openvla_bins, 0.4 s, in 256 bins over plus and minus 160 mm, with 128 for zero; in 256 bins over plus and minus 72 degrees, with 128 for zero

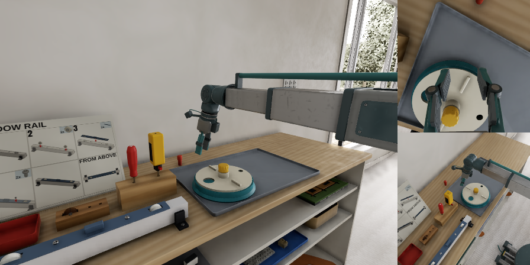R 14 66 844, -17 91 39, 51 -25 82, 44. Base. Camera 397, -1 -97 -25

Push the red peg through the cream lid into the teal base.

78 124 184 139 131 149 118 128 128 128
